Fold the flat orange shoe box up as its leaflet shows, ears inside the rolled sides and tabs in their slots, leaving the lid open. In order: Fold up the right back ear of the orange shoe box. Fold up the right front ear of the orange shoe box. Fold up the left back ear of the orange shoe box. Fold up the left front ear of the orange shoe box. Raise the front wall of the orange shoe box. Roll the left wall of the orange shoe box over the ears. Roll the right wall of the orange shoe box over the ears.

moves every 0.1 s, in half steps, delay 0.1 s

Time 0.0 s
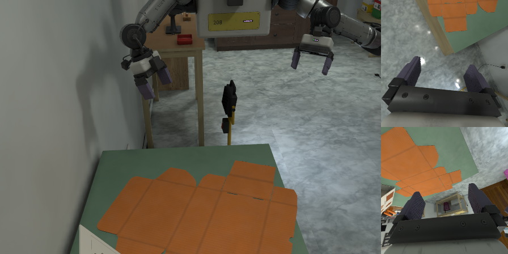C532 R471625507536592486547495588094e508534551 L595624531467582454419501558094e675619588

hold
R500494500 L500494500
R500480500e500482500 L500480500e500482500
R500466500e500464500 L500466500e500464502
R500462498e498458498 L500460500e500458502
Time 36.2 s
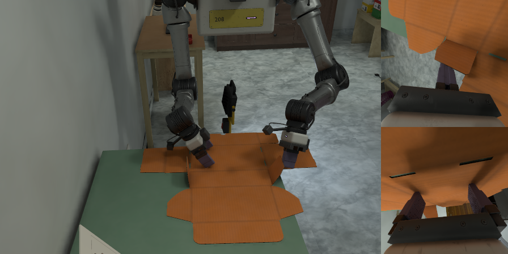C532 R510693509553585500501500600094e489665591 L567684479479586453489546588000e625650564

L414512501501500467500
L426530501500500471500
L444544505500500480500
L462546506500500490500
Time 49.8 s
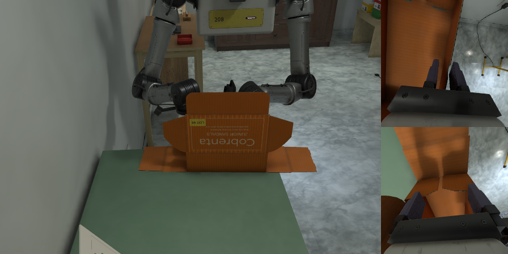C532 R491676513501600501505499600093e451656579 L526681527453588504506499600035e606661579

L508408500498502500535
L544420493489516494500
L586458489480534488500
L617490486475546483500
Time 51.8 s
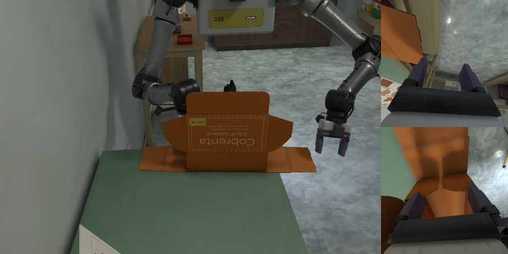C532 R491676513501600501505499600093e451656579 L614690502485592463599514493070e670628582

hold
hold
L498534502
L494562501
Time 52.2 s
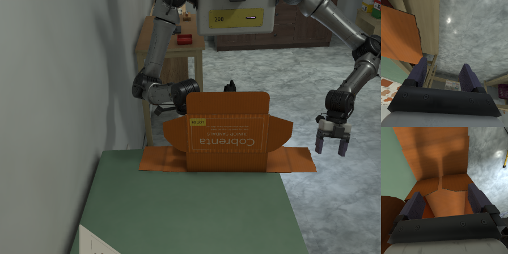C532 R491676513501600501505499600093e451656579 L614692502485592463599514493070e669629582

L481552502
L475516501e486510491
L481490502e498498491
L487476501
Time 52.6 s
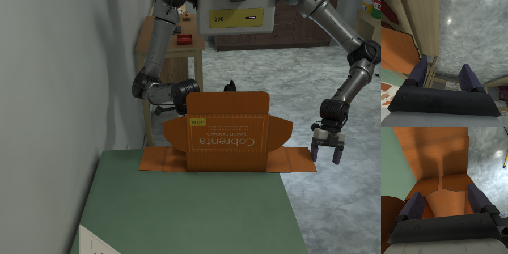C532 R491676513500600501505499600093e451656579 L610698502485592463599513494068e666632581

L485468503499502504500
L483464503501502506500
L479464504500500508500
L477466503502500511500
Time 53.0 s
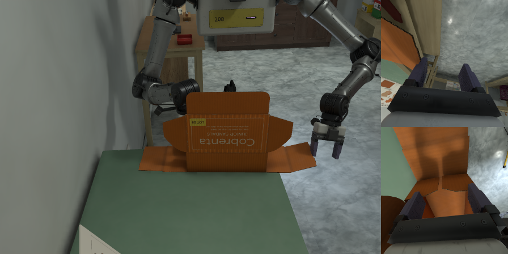C532 R491676513500600501505499600093e451656579 L608691502483591463598516493068e667630581

L471470504502502519500
L465476503505502526500
L456472503508502532500
L452464504509502537500
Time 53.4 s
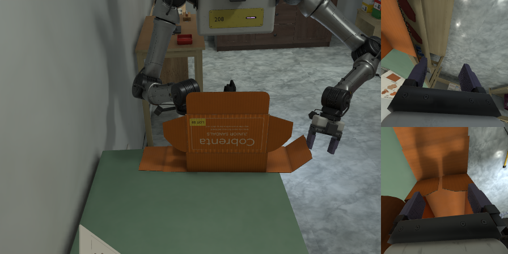C532 R491676513500600501505499600093e451656579 L602685503468589467594532493069e668629580

L448462504506502540500
L446472505506502540500
L440486506506504540500
L438500505506504538500
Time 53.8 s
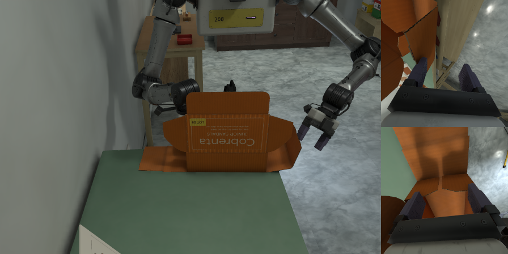C532 R491676513501600501505499600093e451656579 L591679504444577471582557494069e667631580

L435516507506504538500
L435526507506502538500
L440526506506504530500
L444518505504504519500
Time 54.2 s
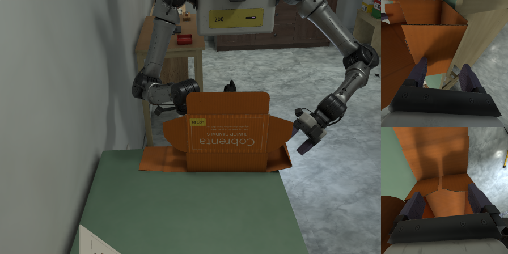C532 R491676513501600501505499600093e451656579 L577683505425562476565576495069e659639581

L448500504502504509500
L454486505504504503500
L460472504501502496500
L462464504500500490500
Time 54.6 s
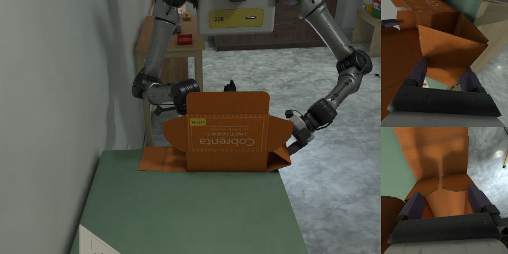C532 R491676513501600501505499600093e451656579 L568681505423560479562578495070e655641578

L460462504499500484500
L456468503501500478500
L452480504498502471500
L454490505499500467500
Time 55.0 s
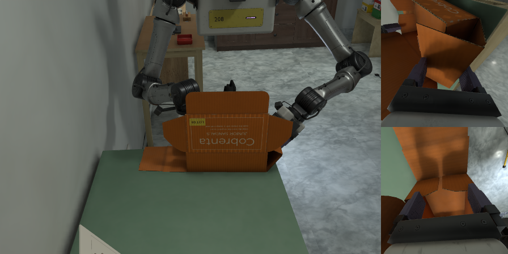C532 R491676513500600501505499600093e451656579 L559674506433571479573568495070e651641571

L473496503499500477500
hold
hold
L502500500
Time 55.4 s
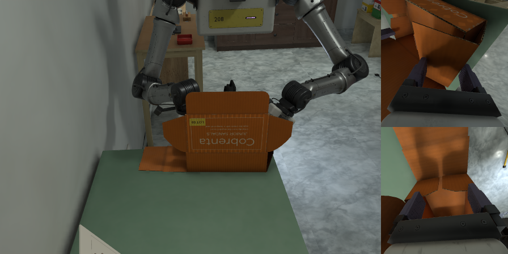C532 R491676513501600501505499600093e451656579 L555674506440577478580560494070e647641567

hold
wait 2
L502500498
hold
L500500500
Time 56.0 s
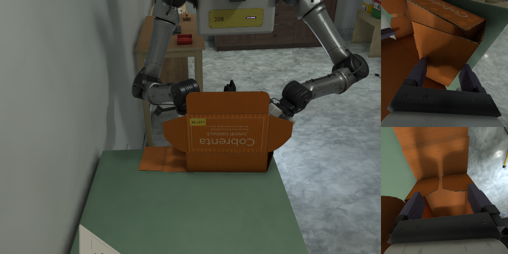C532 R491676513501600501505499600093e451656579 L555674506440577478580560494070e647641567

hold
L493502503502500490500
L485504503503502476500
L479506502505504464500
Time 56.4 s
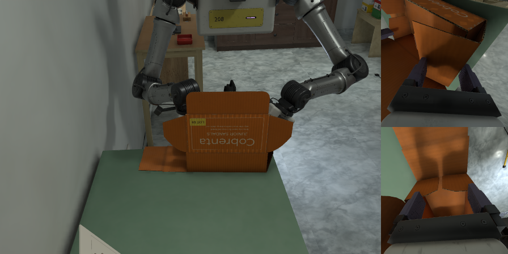C532 R491676513501600501505499600093e451656579 L554674506446581479584554494070e644641564

L483510503506504460500
L491512502506504460496
L500514502508504461500
L504514501510504463491
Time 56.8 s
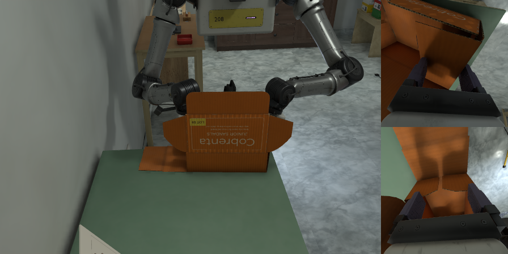C532 R491676513501600501505499600093e451656579 L551676506470594485595530493070e636639555

L504516501510502463500e461482459
L506518501508502463490
L510522500508500463500
L514530501511500468485
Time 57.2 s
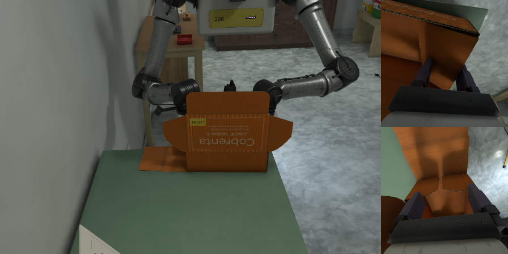C532 R491676513501600501505499600093e451656579 L552680506495599491600504493052e628636548

L516538501510500473500
L516540501508500479485
L512540502510500484500
L508532502509500488490
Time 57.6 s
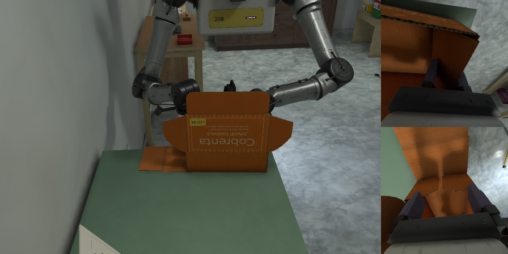C532 R491676513500600501505499600093e451656579 L555687506511599497599489493030e622636546

L510518502
L507508504500500498490
L509504504
L509504504500500498500
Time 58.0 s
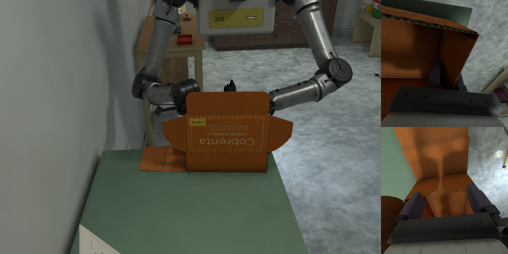C532 R491676513500600501505499600093e451656579 L558688505513599499599486493017e623636546

L514504503499500494500
L516506503
L514508503
L512512502
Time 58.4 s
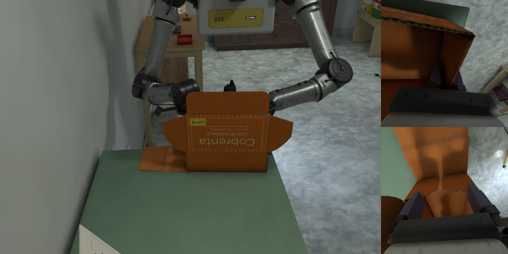C532 R491676513501600501505499600093e451656579 L559689506515599498599485493016e623636546

L511518504
L511522506
L511522506
L509524508502500502491
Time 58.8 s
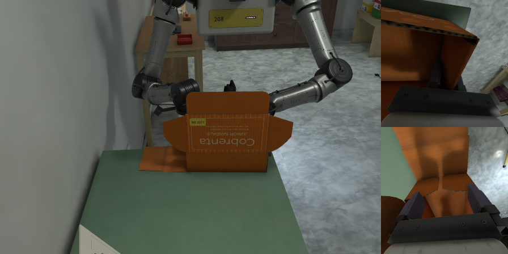C532 R491676513501600501505499600093e451656579 L559690506515599498599485493016e623636547

L504522509502500511500
L500520508500500518500
L498518508502500521500
L498520508500500518500
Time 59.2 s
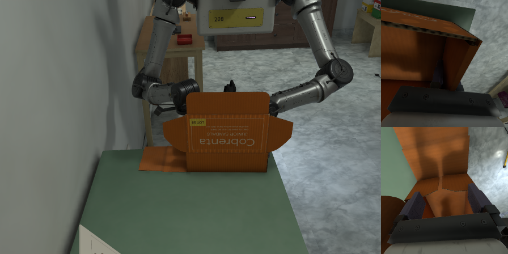C532 R491676513501600501505499600093e451656579 L558691506505600500600495493009e625638549

hold
hold
hold
R501520504e496498497 L502520509500500502492
R501516504e489494494 L502518509
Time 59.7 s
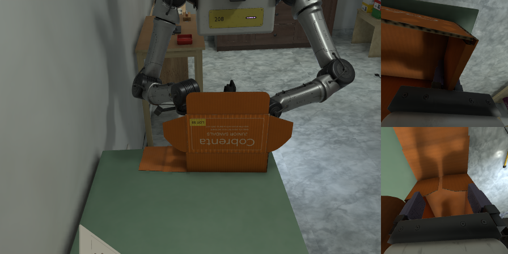C532 R491676513500600501505499600092e451656579 L557691506501600500600499493008e626638549

R501514504e486492491
R501508506502500498477e483490492
R498488510490500500500e461482500
R494466517475502501500e450480514
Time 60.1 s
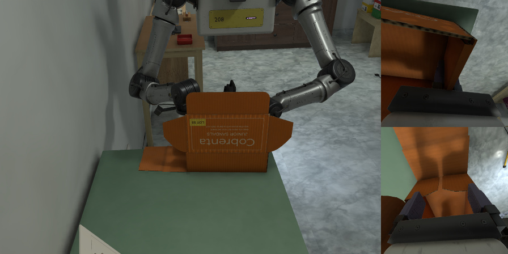C532 R491676513501600500505500600094e446654578 L557691506500600499600500493006e626638550

R490448520465504501500e454486525
R492448519463504500500e465492530
R495468513475502501500
R499488506
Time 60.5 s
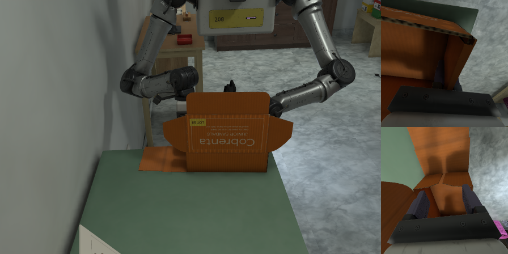C532 R490666516499597477507523597069e438652583 L557691506500600499600500493006e626638550

R500500502
hold
hold
hold
R499504506
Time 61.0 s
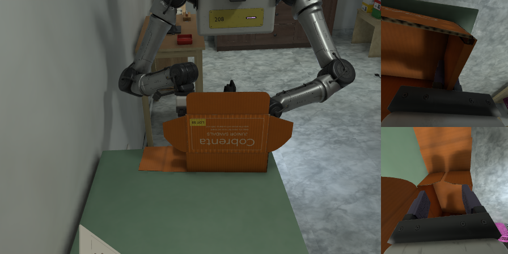C532 R490665516499597475507525597069e438651583 L557691506500600499600500493006e626638550

hold
hold
hold
R497502504
R498502502500498500500
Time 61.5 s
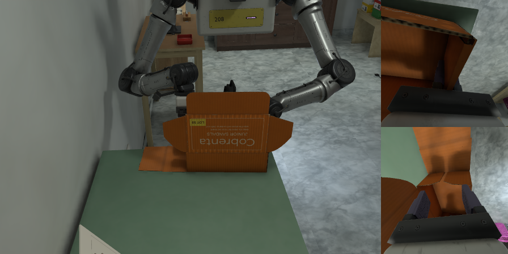C532 R489665516499597475507525597069e438652583 L557691506500600499600500493006e626638550

R496502499500494500500e504502503
R495500495500490502500e507506504
R491500492498486502500e507506504
R488498487498482502500e507508506
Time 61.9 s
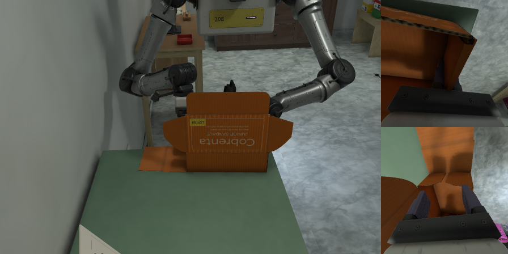C532 R488665515500597474500526597069e439652584 L557691506500600499600500493006e626638550

R484498487498478502500e511508508
R483498484498474502500e512510509
R479500483495472503500e514510511
R473500482495468503500e516512513
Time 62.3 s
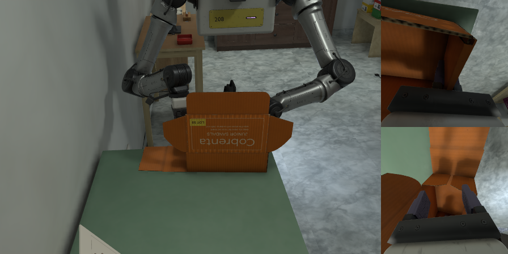C532 R485665511503596473483528595069e441654585 L557691506500600499600500493006e626638550

R469502481495466505500e516512513
R465504481493464505500e518514514
R461504484492464507500e519514518
R454506486492462509500e519514518
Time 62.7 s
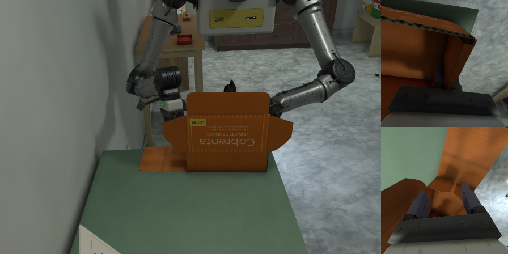C532 R478665507508595470459531586069e445657588 L557691506500600499600500493006e626638550

R451510488492460509500e519514518
R449514491492460511500e520514521
R446516497492460511500e522514523
R443518500489460512500e522512523
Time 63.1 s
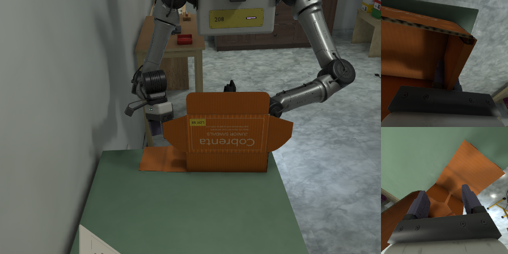C532 R467667504511594466435532569069e449659592 L557691506500600499600500493006e626638550

R440520504491462512500e520512523
R439522508491464514500e520512521
R440526512493464515500e520512523
R443528517493466513500e520510523
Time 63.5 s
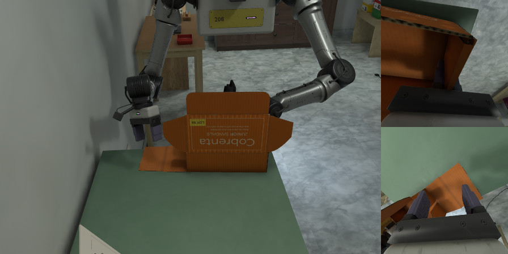C532 R455672505511592464416529547069e453662597 L557691506500600499600500493006e626638550

R445526521493468513500e520508523
R446528523493470513500e518508520
R450526524495472513500e517508518
R456526526495474513500e515506517
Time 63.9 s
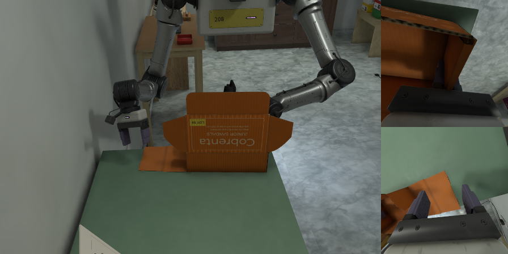C532 R444677509512592462406523526069e456663601 L557691506500600499600500493006e626638550

R460524524498478512500e513506515
R466522524498482510500e512504513
R471518523498484508500e510504512
R477516520499488506500e508502510
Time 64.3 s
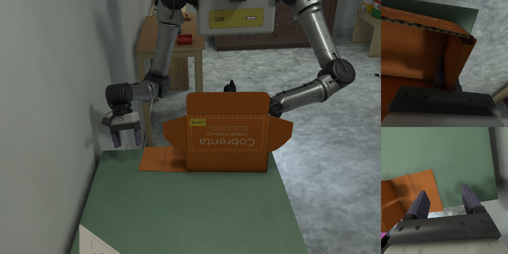C532 R437681513511592462402516511069e459664604 L557691506500600499600500493006e626638550

R483512515499492504500e507502508
R490508510499494504500e505502503
R494504507
hold
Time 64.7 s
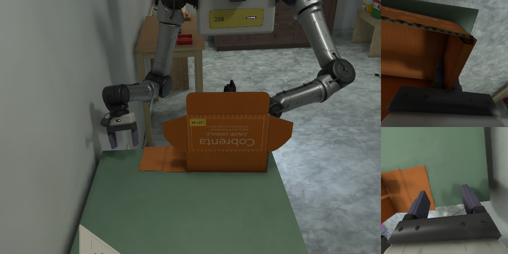C532 R435683515510592462401514507069e460665605 L557691506500600499600500493006e626638550

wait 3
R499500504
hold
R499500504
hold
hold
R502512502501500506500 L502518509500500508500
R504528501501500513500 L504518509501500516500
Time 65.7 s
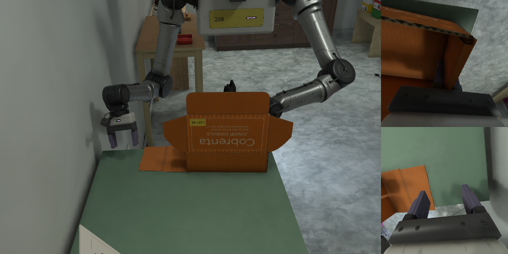C532 R435683515509592462401512507069e460665605 L557691506498600500600501493006e627638550

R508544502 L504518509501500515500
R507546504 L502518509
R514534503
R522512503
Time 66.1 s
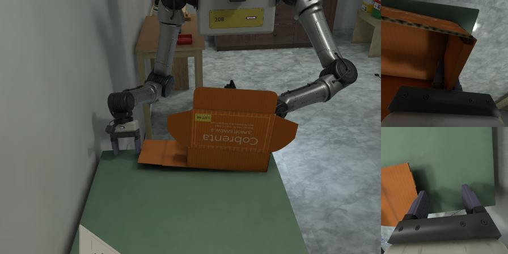C532 R436691515505592462401508507069e462665607 L558691506492600500599508493007e629639551

R522492503
R516482503
R516484501499500494500 L500518508501500496500e496500497
R520492500500500488500 L500518508500500492500
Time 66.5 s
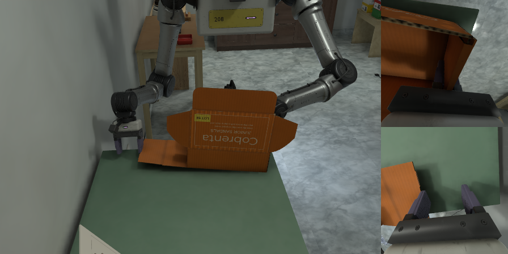C532 R439689514506592462401509507068e463666607 L558691506494600500600506493006e629638551

R522498501499500484500 L498518508500500492500
R520496502500500482500 L500518508500500492500
R524492503501500478500 L500518508
R532486503502500472500
